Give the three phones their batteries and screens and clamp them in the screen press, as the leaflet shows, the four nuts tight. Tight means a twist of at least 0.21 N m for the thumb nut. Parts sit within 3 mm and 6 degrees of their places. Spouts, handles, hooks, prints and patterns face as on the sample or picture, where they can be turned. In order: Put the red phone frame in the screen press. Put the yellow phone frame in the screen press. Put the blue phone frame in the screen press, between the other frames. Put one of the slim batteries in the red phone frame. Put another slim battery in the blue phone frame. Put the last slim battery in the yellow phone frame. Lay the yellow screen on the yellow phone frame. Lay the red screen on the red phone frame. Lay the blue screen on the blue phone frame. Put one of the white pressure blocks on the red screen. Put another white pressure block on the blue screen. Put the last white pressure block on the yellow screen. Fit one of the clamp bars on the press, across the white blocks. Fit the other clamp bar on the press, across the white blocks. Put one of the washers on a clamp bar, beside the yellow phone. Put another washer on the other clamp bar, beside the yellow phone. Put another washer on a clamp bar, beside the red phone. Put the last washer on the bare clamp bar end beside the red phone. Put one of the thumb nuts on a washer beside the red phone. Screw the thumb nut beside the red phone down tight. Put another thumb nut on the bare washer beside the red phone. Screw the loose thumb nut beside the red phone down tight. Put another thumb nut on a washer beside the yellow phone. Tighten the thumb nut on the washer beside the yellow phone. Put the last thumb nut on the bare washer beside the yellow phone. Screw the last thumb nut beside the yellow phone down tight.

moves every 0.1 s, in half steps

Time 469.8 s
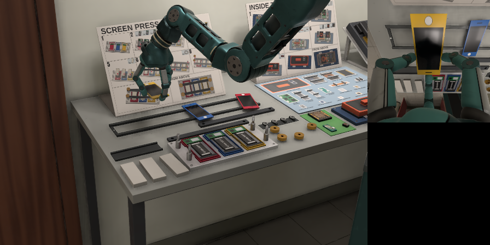C527 R481651594500600500600500493058t500461652i533519652m470517652e540608543

Ri486489495
Ri487489495 B499500501
Ri487489495 B494500508
Ri487489495 B485500522
R501498496i487489495 B474499537
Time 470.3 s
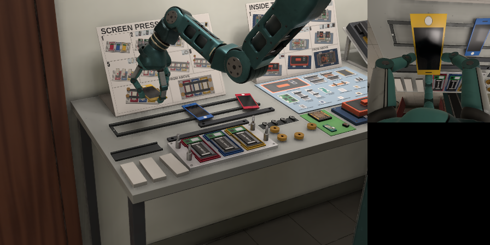C527 R479652591500600500600500495058t500461652i533519652m470517652e540608540

Ri487489495 B464499545
Ri487488495 B457499553
R506494497i487488495 B454499560
Ri487488495 B454498565
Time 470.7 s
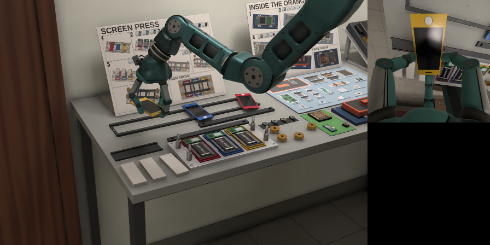C527 R481651561500600500599500514058t500461652i533519652m470517652e550608525

Ri487488495 B456498563
Ri487488495m509494497 B461499556
Ri487488495 B468500544
Ri487488495 B478500532
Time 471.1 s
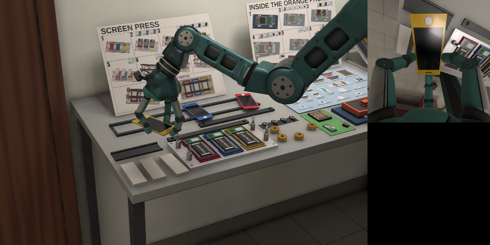C527 R487651535500600500595500531058t500461652i533519652m470517652e561608511

R498502504i487488495 B489501517
R495504506i487487495
Ri487487495m509495497
Ri487487495
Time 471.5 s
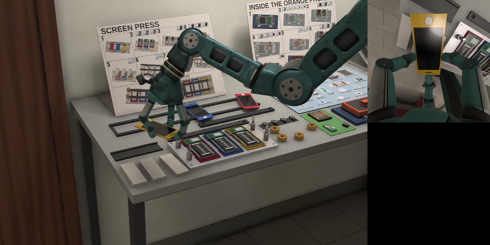C527 R489651532500600500594500534058t500461652i533519652m470517652e564608510

Ri487487495
Ri487487495
Ri487487495m508495498
Ri487487495
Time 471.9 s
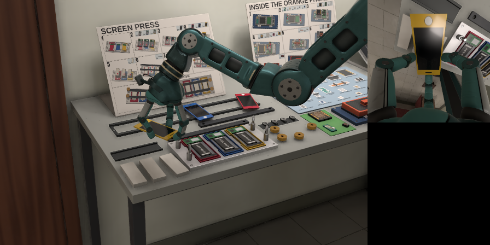C527 R489651532500600500594500534058t500461652i533519652m470517652e563608510

Ri487487495
Rt500513497i487487495
R500500500i487487495
R504498502502498500500i487487495 B500500500
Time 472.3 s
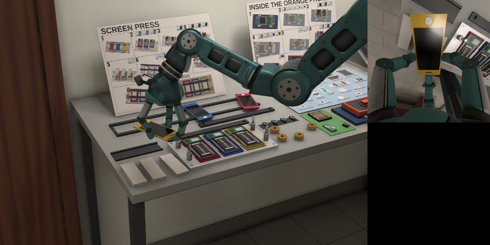C527 R488652532500600500594500534058t500461652i533519652m470517652e563608510

R509500513508490499500i487486495
R515504528518480498500i487486495
R522508551531464494500i487486495m508495498
R532512568542452489500i487486495
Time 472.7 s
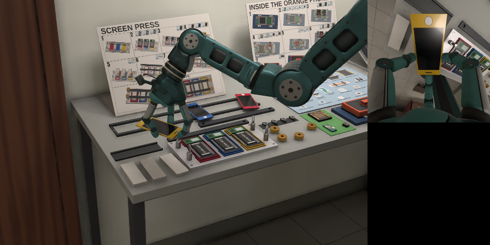C527 R492652538501599513588493547058t500462652i533519652m470517652e564608510

R538512583546442485500i487486495
R544512588547436479500i488486495
R544512588543432473500i488486495m508495498
R543514582538430470500i487486495
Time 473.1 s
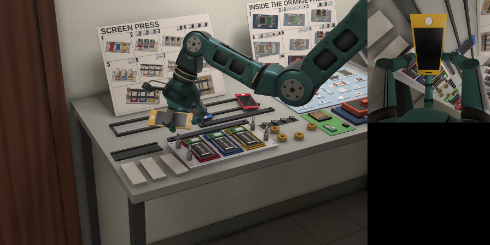C527 R500655557501589545556462573058t500462652i533519652m470517652e566609512

R539512577532428466500i487486495m507495498
R538512571527430463500i487486495
R534510567521428462500t501512497i488486495
R535510561513428459500i488486495
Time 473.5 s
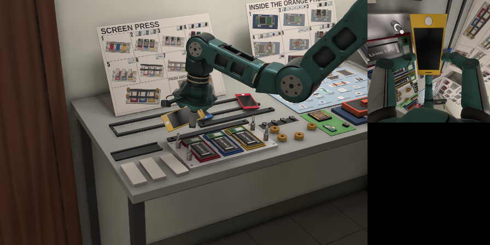C527 R508657573494579561502439579058t500462652i533519652m470517652e567608515

R536508553505428458500i487486495
R537508547497428457500i487486495
R540510539491428459500i487485495
R543514531485428458500i487485495
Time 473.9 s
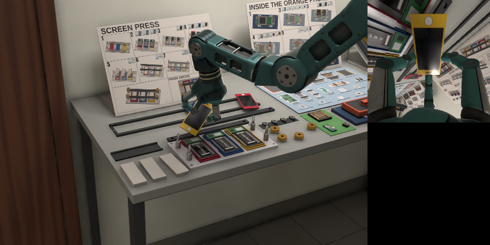C527 R516659583487582555445448565058t500461652i533519652m470517652e566604521

R550518520476430461500i487485495m507496498
R557524509468432462500i488485495
R567532496462434465500i488485495
R574536485457438469500i488485495
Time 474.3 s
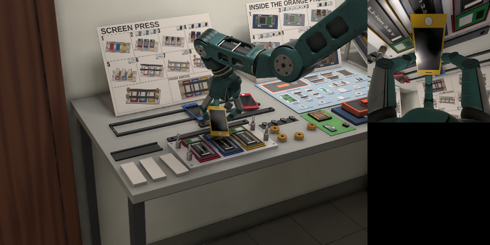C527 R529665585490595530409479535058t500461652i533519652m470517652e566601528

R573534476459448475500i487485495
R562530473464462482500i487485495m506496498
R543522477475478487500i488485495m506496498
R524510487487488492500i488486495m506496498
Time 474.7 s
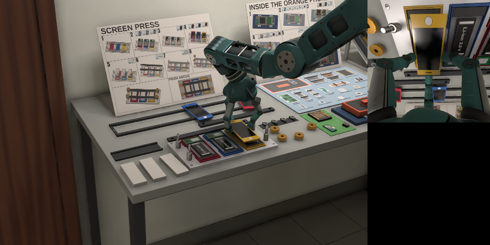C527 R542671579499600503401499510058t500461652i533519652m470517652e569600531

R509504495494494497500i488486495m506496498
Ri488486495m506496498
Rt501513496i487485494m506496498
Rt501513496i487485494m506496498
Rt501512496i488486495m506496498
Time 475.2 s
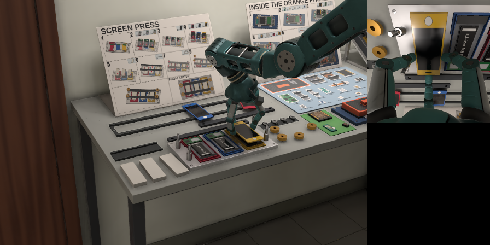C527 R543672578500600500400500507058t500462652i533519652m470517652e569600532

Rt501511497i489486495m506495498
Ri489486495
Rt501512497i488486495
Rt501513497i487485495
Ri488486495
Rt501512497i488486495
R500506500498500500500t501512497i488486495
R502512502t501512497i488486495
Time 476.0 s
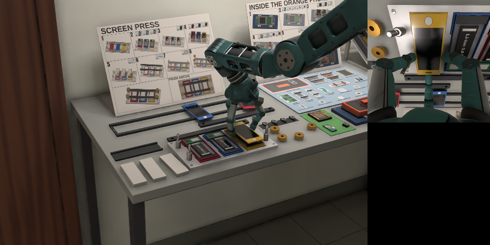C527 R543673578500600499400500507058t500461652i533519652m470517652e569600532

R502512502498502500500t501512497i488486495
R500510502t501512497i488486495
Rt501512497i488486495
Rt501512497i488486495m506495498
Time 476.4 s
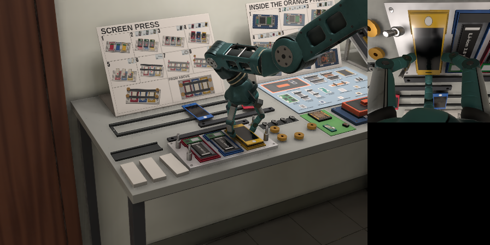C527 R543674579500600499400500508058t500461652i533519652m470517652e568598534

Rt501512497i489486495
Rt501512497i489486495
Rt501512497i488486495
Rt501512497i488486495
Ri488486495
Ri488486495
Rt500509498i491491497m504497499
Rt500502500i498497500m501499500
Rt500499500i501500500m499500500
Rt500499500i501501500m499501500
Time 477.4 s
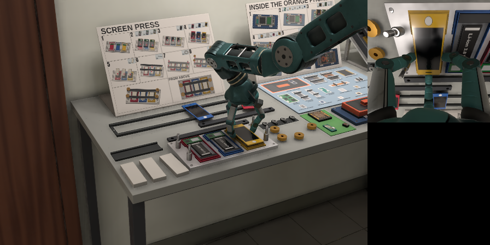C527 R543674579500600499400500508059t500461652i534520652m469518652e568598534

Rt500498500i501501500m498501500
Ri501501500m498501500
hold
Rt500499500
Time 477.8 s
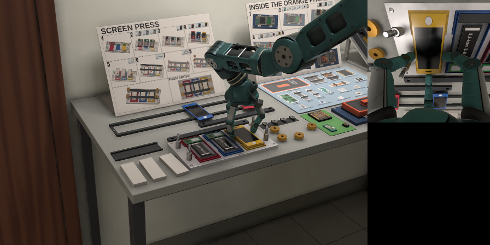C527 R543674579500600499400500508065t500458652i536521652m467519652e568598534

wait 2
Rm497502500
R500496500
R500490500
R500484498
R500482498
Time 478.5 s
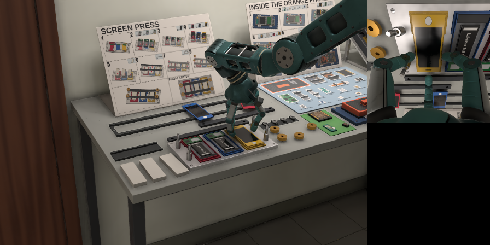C527 R543673579500600499400500508067t500458652i536521652m464521652e568599533

R500486500
R500490500
R500496500
hold
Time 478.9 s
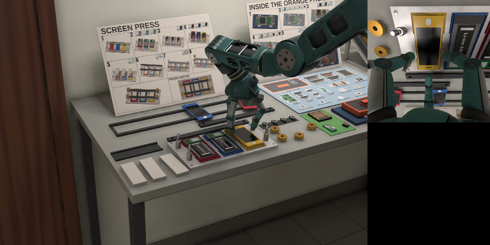C527 R543670578500600499400500508067t500458652i536521652m464521652e569599532

hold
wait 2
R489496505504496502500
R481488510509492507500
R472474515522488515500
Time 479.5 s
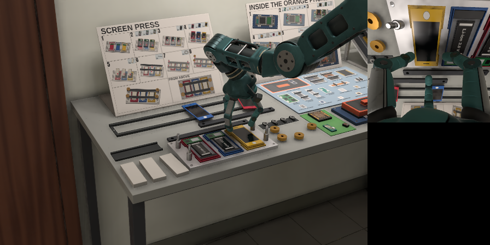C527 R541669580498600502400498506067t500458652i536521652m464521652e569600532

R474460515534488522500
R489450507539494527500
R508448497539500529500
R523452489537506529500
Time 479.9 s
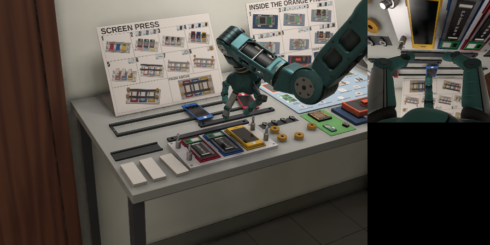C527 R539658582478593530403477498067t500458652i536521652m464521652e578612519

R530456481535510528500
R528464481527510525500
R518476484516506516500
R507488491507504509500
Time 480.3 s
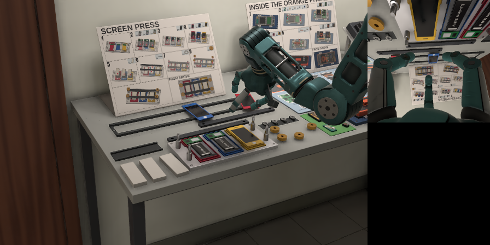C527 R543651579466582546407463498067t500458652i536521652m464521652e589619508

R500496496
hold
hold
B502500498
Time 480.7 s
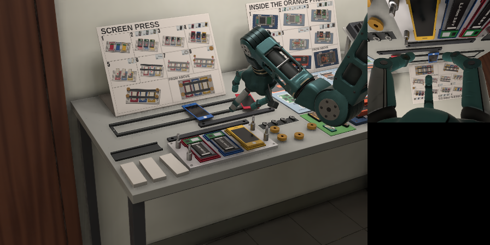C527 R543651579466582547407462498067t500458652i536521652m464521652e590620507

B510500489
B522500476
R496502502 B535499463
R492504503 B545498451
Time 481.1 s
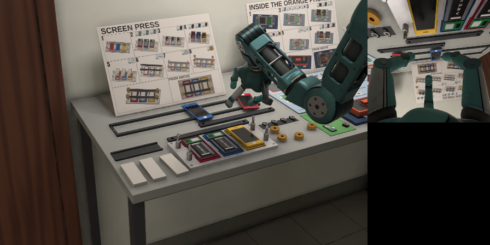C527 R542651584468581549408462504067t500458652i536521652m464521652e583620509

B554497442
R496502504 B561496436
B565496433
B566496431
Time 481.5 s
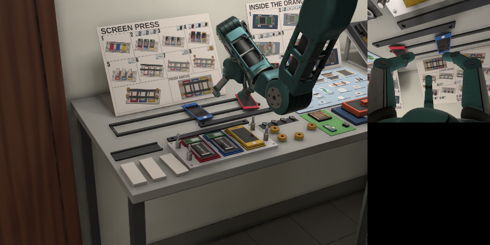C527 R535651604480582554410462523067t500458652i536521652m464521652e563619521

B565496432
B562496434
B557497441
B549497450
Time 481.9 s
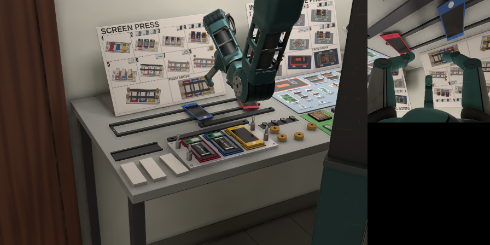C527 R532651623490582557416463539067t500458652i536521652m464521652e545619536

B538498460
B526499472
B514499487
R504496494
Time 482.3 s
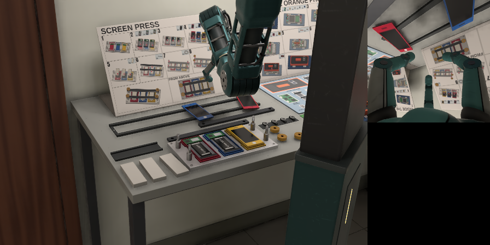C527 R533651630494582557419463545067t500458652i536521652m464521652e537619544

hold
hold
hold
R497502503
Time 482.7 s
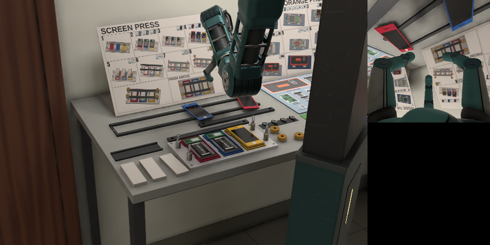C527 R533651629494582557419462545067t500458652i536521652m464521652e537619544

hold
hold
hold
hold
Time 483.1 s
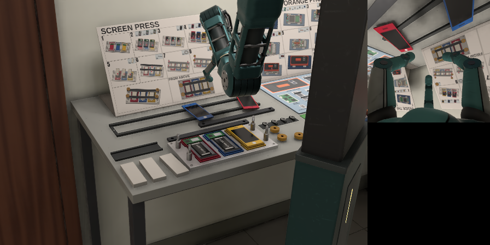C527 R533651629494582557419462545067t500458652i536521652m464521652e537619544

R503502501501510508500t500496500i504503500m496502500
R504504505505520515500
R509508505514534527500
R512510503523544538500
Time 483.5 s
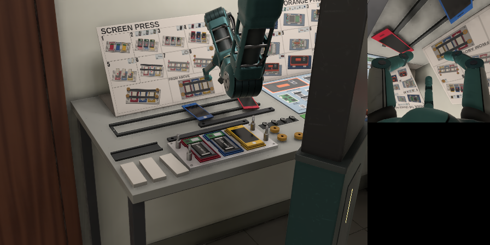C527 R534652631494577564435448556075t500454652i539523652m461523652e538620543

R516510506516554547500
R517508508504560555500
R516508513492562558500
R517510514488564558500
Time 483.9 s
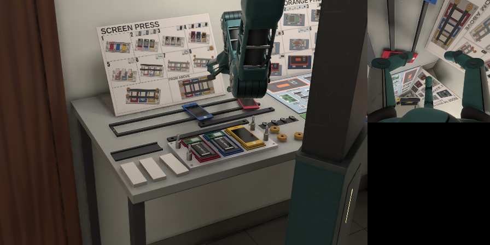C527 R538654633494573568488432572075t500454652i540523652m461523652e542620542

R517508514485564555500
R516508513482564554500
R516506513481564552500
R516506513479566548500
